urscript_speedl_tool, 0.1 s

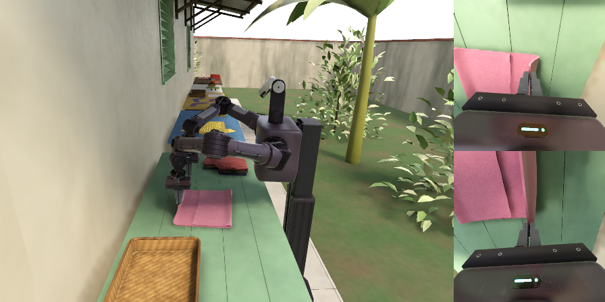R -198 696 1488, 0 100 0, -100 0 2, 3. L -206 696 1174, 0 100 0, -100 0 3, 4. Base. Camera 1625, 1 35 94, 100 -3 0

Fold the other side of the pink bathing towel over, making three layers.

speedl(in_tool([0.002, -0.107, -0.028, -0.01, 0.02, 0.00]), a=5) # right
rq_move(255) # right
speedl(in_tool([0.002, -0.111, -0.028, 0.00, 0.00, 0.00]), a=5) # left
rq_move(240) # left
set_base([0.000, 0.000, 0.00])
